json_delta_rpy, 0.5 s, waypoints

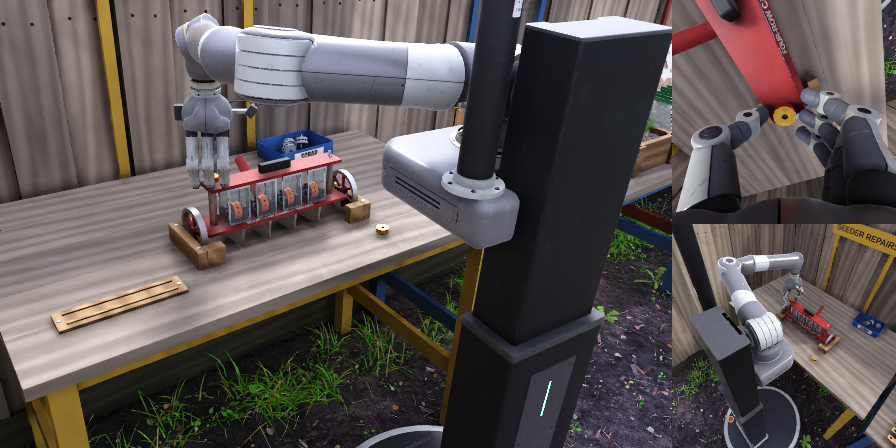R 527 338 183, 0 0 -100, -91 41 0, 41, tips 0 -33 176, 30 30 178, 0 31 178, -30 30 178. Base. Camera -634 756 719, 74 -48 -47, -52 -85 4

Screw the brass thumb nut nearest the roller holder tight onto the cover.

{"arm": {"position": {"x": -1.7, "y": -0.3, "z": -0.1}, "rotation": {"roll": 0.0, "pitch": 0.0, "yaw": 38.8}, "grip": 0.26, "thumb": {"thumb_x": 0.0, "thumb_y": 0.3, "thumb_z": 0.2}, "index": {"index_x": 0.0, "index_y": 0.1, "index_z": 0.5}, "middle": {"middle_x": 0.0, "middle_y": -0.2, "middle_z": -0.1}, "ring": {"ring_x": 0.0, "ring_y": 0.3, "ring_z": -0.1}}, "base": {"forward": -0.1, "left": 0.0, "turn_left": 0.0}}
